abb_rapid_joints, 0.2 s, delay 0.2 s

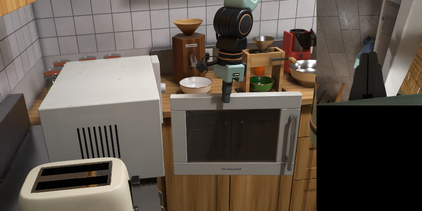R joints -39 35 21 119 -28 26 26, 298 403 1173, 4 6 -100, 82 -58 0, 0. Torso joints 429. Camera -137 1170 1567, 61 -68 -40, -76 -64 -6
MoveAbsJ [-39.0,34.7,21.1,118.8,-27.6,26.5,26.1], vmax, fine, tool0;
g_MoveTo 0.0;
Set_torso [429.3];

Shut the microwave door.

MoveAbsJ [-40.6,37.0,18.8,119.2,-29.4,23.3,27.4], vmax, fine, tool0;
